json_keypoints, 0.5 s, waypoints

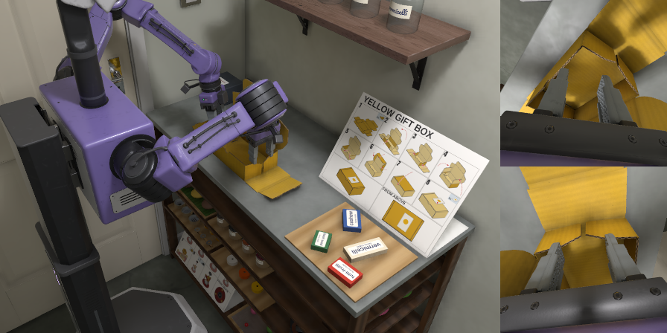R 501 -81 72, 1 9 -100, -100 -2 -1, 56. L 455 97 111, 4 -21 -98, 85 52 -8, 40. Base. Camera -228 -1040 980, 46 64 -62, 82 -58 1
{"right": {"points": [500.0, -91.3, 191.3, 538.8, -79.8, 72.2, 463.3, -81.5, 71.4]}, "left": {"points": [450.3, 122.5, 228.7, 480.6, 113.0, 109.1, 429.3, 81.2, 113.9]}, "base": [0.0, 0.0, 0.000]}

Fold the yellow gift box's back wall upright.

{"right": {"points": [502.5, -92.7, 181.3, 540.4, -81.5, 61.8, 464.2, -83.3, 61.8]}, "left": {"points": [467.3, 203.0, 227.9, 488.9, 208.2, 106.1, 455.3, 158.4, 113.0]}}
